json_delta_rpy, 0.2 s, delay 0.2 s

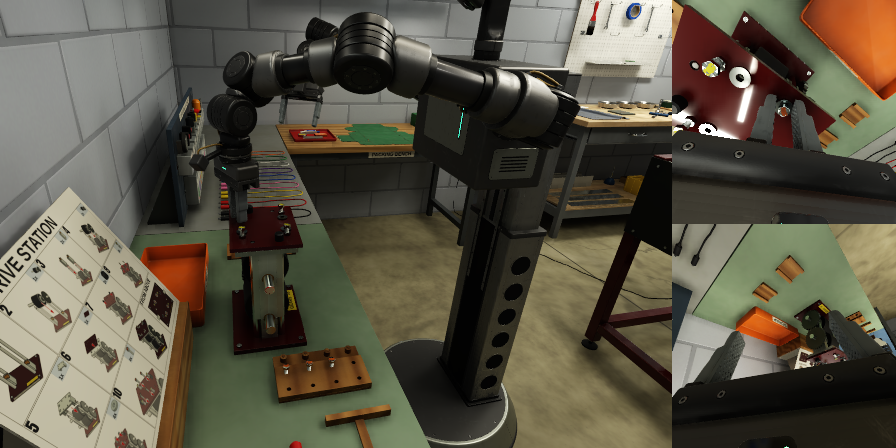R 454 -333 1123, 25 40 -88, -85 53 0, 100. L 658 126 1024, 0 0 -100, 41 -91 0, 20. Camera 667 950 1394, -24 -87 -43, -97 24 4

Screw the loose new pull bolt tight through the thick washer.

{"right": {"position": {"x": 0.0, "y": -0.1, "z": 0.0}}, "left": {"position": {"x": -1.4, "y": 1.5, "z": 0.3}, "rotation": {"roll": 0.0, "pitch": 0.0, "yaw": 24.3}}}
